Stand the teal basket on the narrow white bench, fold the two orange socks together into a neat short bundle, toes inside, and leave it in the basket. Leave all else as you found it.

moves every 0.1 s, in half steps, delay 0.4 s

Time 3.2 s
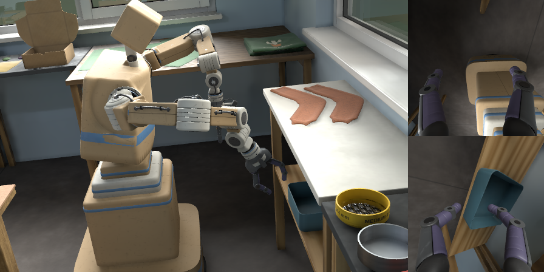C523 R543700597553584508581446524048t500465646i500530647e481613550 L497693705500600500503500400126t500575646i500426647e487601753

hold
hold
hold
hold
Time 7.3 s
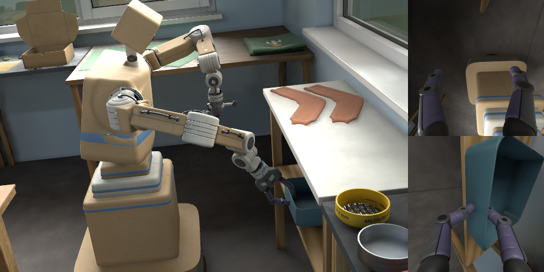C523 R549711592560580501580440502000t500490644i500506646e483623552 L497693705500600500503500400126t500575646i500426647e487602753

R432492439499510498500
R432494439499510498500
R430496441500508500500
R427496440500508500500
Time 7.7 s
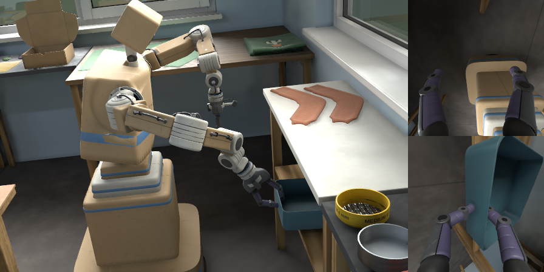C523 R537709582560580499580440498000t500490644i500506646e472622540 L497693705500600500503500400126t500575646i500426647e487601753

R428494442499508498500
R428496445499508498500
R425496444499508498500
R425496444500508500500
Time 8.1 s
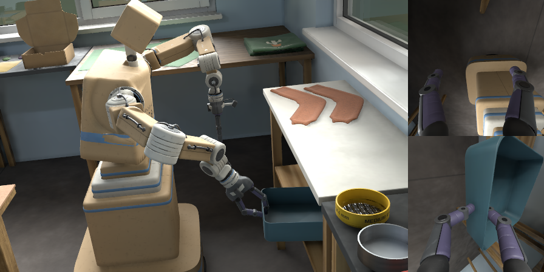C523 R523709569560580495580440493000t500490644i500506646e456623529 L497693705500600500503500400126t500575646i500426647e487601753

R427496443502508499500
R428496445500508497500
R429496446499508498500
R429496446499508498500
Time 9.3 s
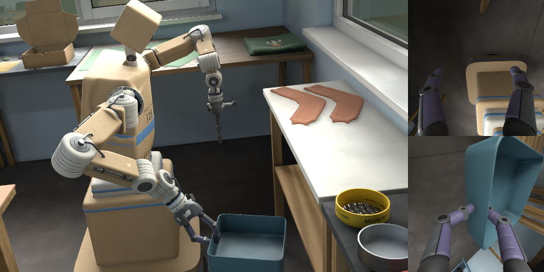C523 R485709539558580487578440482000t500490644i500506646e401621525 L497693705500600500503500400126t500575646i500426647e487602753

R498490501500500497500 L498494501
R498484501e508484497 L498486501e500496503
R498476501e516466495 L498476501e500490503
R500468503499500498500e519458492 L498470501e497484500
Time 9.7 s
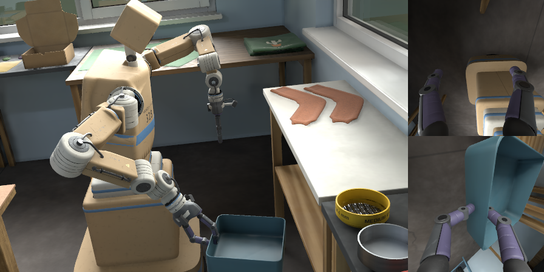C523 R485709539558580487578440482000t500490644i500506646e401621525 L497693705500600500503500400126t500575646i500426647e487602753

R501460502e517456492 L498464501e496476498
R500454500e515450493 L498456501e494466499
R498450501e512448496 L498452501e494462499
R498448501e506452498 L498450501e494464499
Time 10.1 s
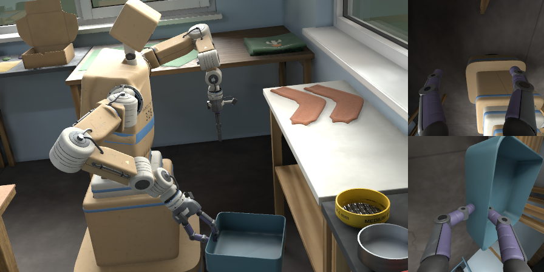C523 R485704539559580487578439482000t500490644i500506646e402615524 L498688705500600500503500400126t500575646i500426647e487599754

R498452501e505456496 L498454501e494466499
R498452501t500520490i500467477e506454498 L498454501499500498500e495464497
R500450500e508454497 L498454501e493460498
R498452501e508454497 L500454503e495460497
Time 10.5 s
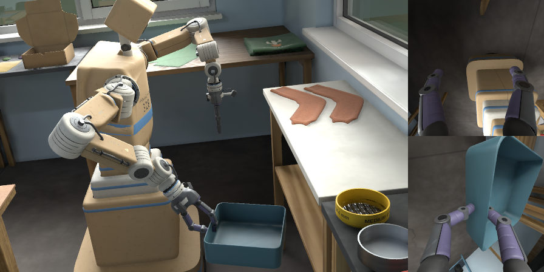C523 R485694539559580487578440482000t500490644i500506646e404605524 L498678705500600500503500400126t500575646i500426647e485592754

R498450501e508452497 L498452501e493458495
R498450501e506452498 L498452501e493458495
R498456501e506460498 L498458501e496464495
R500456503e503460498 L498458501e496464495
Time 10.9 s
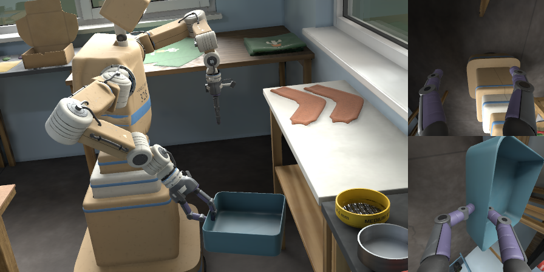C523 R485686539559580487578439482000t500490644i500506646e405595523 L498670705500600500503500400126t500575646i500426647e484583754

R498452501e506456498 L498454501e496460495
R497448500e504452499 L498450501e495456494
R498448501e504452499 L497450502e496456495
R500452503e506456498 L497456502e496458495
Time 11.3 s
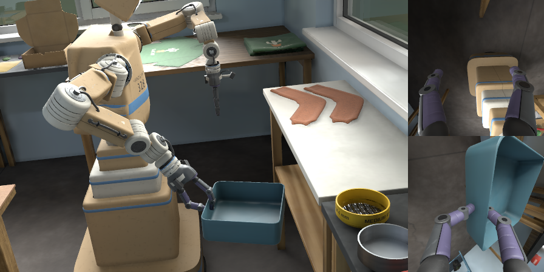C523 R485676539559580487578440482000t500490645i500506646e405586523 L498660705500600500503500400126t500575646i500426647e483575754

R498452501e506454498 L498454501e496458495
R498448501e504452499 L498450501e496456495
R498448501e504452499 L497450502e496456495
R498448501e504452499 L497450502e496456495
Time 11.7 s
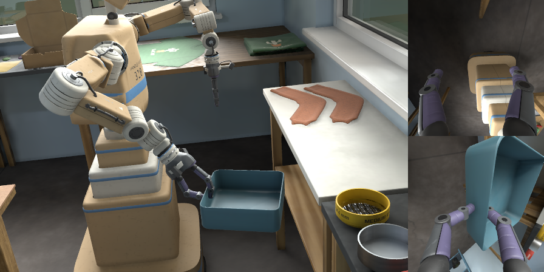C523 R485667539559580486578440482000t500490645i500506646e406575522 L498651705500600500503500400126t500575646i500426647e481566753

R498450501e504454499 L498452501e498456494
R498446501e502452499 L498450501e498456494
R498448501e504452499 L497450502e498456494
R497448502e504452499 L497450502500500500500e496456495
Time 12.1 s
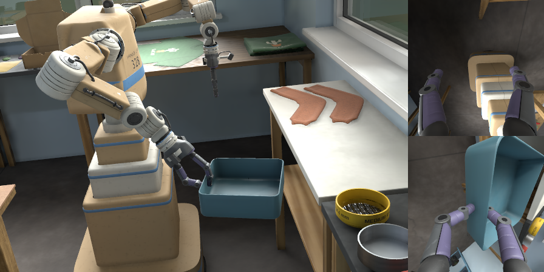C523 R485657539559580486578440482000t500490645i500506646e406565522 L498641705500600500503500400126t500575646i500426647e480556753

R498454501e504458499 L498456501e498460494
R498454501e504458499 L498456501e498462494
R498454501e504458499 L498456501e499462496
R497450502e504454499 L497454502e499460496
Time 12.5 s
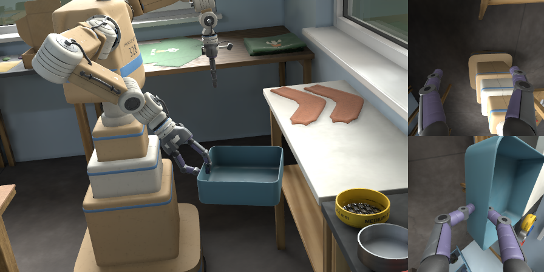C523 R485646539559580487578440482000t500490645i500506646e407555522 L498630705500600500503500400126t500575646i500426647e479547753

R498450501e504454499 L497452502e499458496
R498448501e504452499 L498450501e499456496
R497452502e507454499 L497456502e499460496
R498456504e510456500 L497460502e499462496
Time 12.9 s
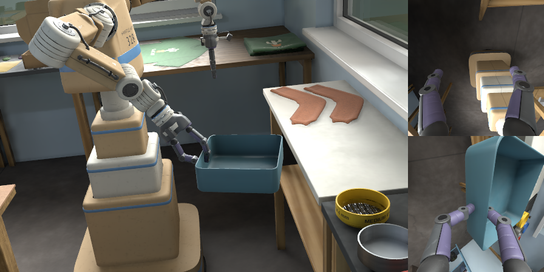C523 R485638539559580486578440482000t500490645i500506646e407545522 L498623705500600500503500400126t500575646i500426647e479538753

R500464503e510464500 L498466501500500500500e501468494
R498472501e507472499 L498472501e501478494
R497478500e506478501 L498478501e502486496
R498484501e506490501 L497488502
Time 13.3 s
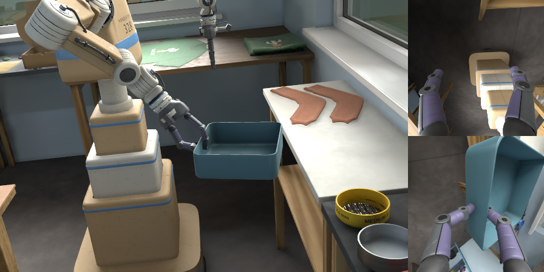C523 R485628539559580486578440482000t500490645i500506646e408535522 L498613705500600500503500400126t500575646i500426647e478530753

R498490501e506498501
hold
hold
hold
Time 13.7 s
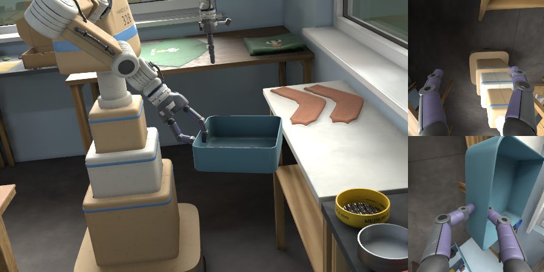C523 R485625539559580486578440482000t500490645i500506646e410530521 L498610705500600500503500400126t500575646i500426647e478526752

hold
B503499500
B510497501
B518494501
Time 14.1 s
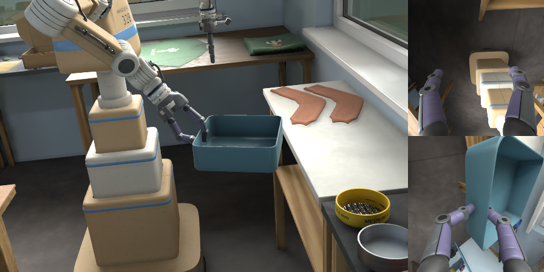C523 R485625539559580486578440482000t500490645i500506646e410530521 L498610705500600500503500400126t500575646i500426647e478526752

B525492500
R501496502 B531490500
B536488500
B541486500
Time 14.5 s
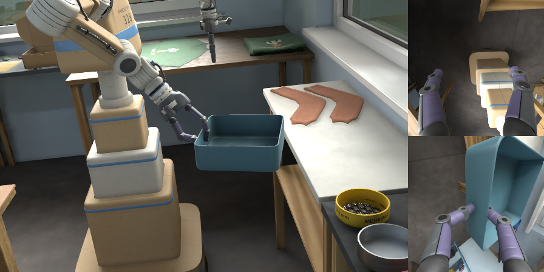C523 R490625537559580486578440482000t500490645i500506646e414530520 L503609704500600500503500400126t500575646i500426647e482526751

B544485500
B547484501
B547484501
B547484500
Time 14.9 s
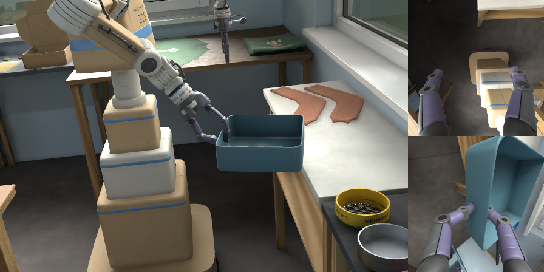C523 R504625534559580487578439482000t500490645i500506646e428530516 L516610700500600500503500400126t500575646i500426647e497526747

B546485500
B544486501
B540487501
B535488500
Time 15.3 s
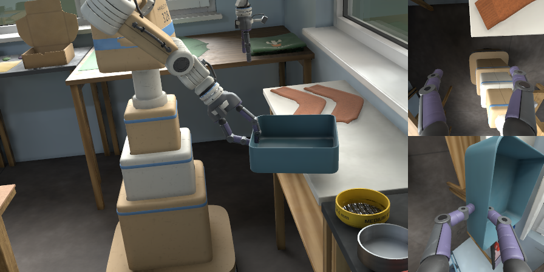C523 R526625527559580487578440482000t500490645i500506646e448530510 L538610693500600500503500400126t500575646i500426647e516526741

B529490500
B523492500
B516495500
B508497500
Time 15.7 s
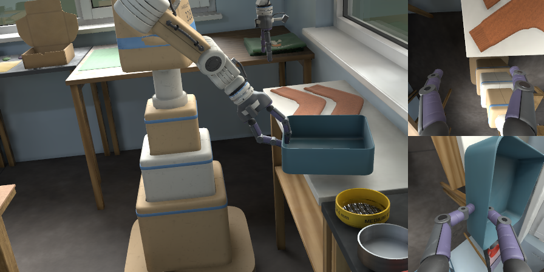C523 R541625523559580487578440482000t500490645i500506646e465530505 L553610689500600500503500400126t500575646i500426647e533526736

hold
hold
hold
hold
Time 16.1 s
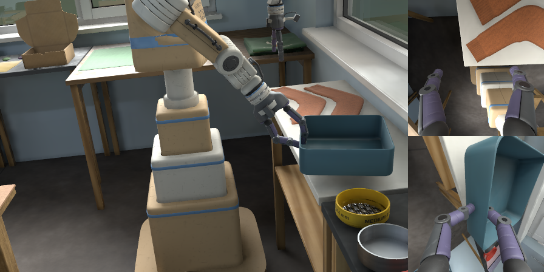C523 R549625520559580487578440482000t500490645i500506646e473530503 L560610687500600500503500400126t500575646i500426647e541526734

hold
R503496510499496498500
R509496521500490497500
R523498538500482497500
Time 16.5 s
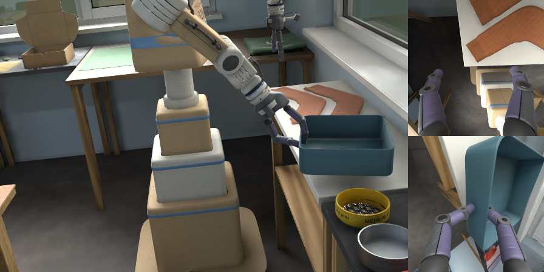C523 R548625520559580487578440482000t500490645i500506646e473530503 L560609687500600500503500400126t500575646i500426647e541526734

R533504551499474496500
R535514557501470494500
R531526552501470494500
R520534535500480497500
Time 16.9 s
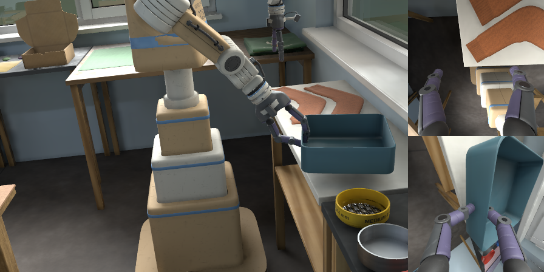C523 R552626526561579492578439490000t500490645i500506646e474532503 L560609687500600500503500400126t500575646i500426647e541526734

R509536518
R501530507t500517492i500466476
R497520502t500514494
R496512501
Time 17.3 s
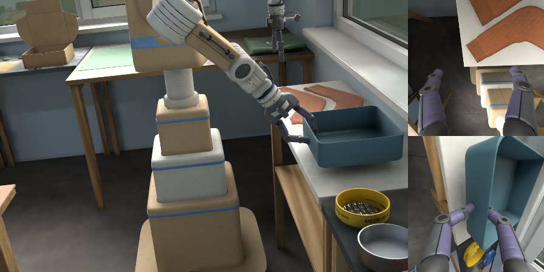C523 R558632535563578503578437503000t500494643i500507647e481539503 L560609687500600500503500400126t500575646i500426647e541526734

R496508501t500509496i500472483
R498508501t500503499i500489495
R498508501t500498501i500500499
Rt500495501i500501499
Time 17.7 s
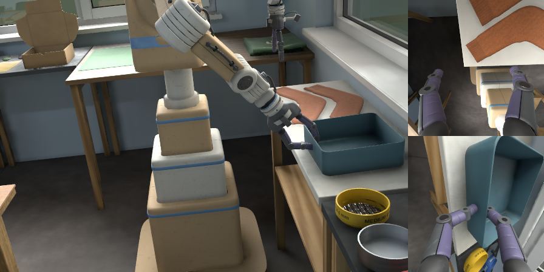C523 R558636535563578503578437503000t500496642i500508647e483542503 L560609687500600500503500400126t500575646i500426647e541526734

Rt500492501i500502499
Rt500480503i500513499
R497498502t500481503i500515498
Rt500490502i500510499
